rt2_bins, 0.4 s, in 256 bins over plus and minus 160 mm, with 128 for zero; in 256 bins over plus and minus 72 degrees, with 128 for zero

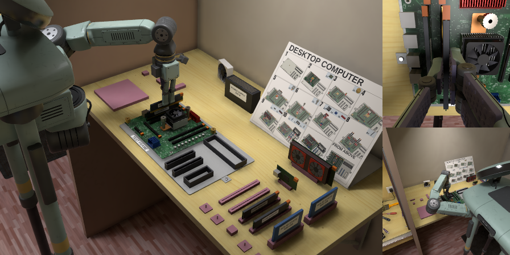R 613 89 946, 0 -1 -100, -1 -100 1, 6. Base. Camera -71 -976 1761, 48 65 -60, 80 -59 0

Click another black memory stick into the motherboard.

0 128 131 104 128 128 128 255 128 128 128
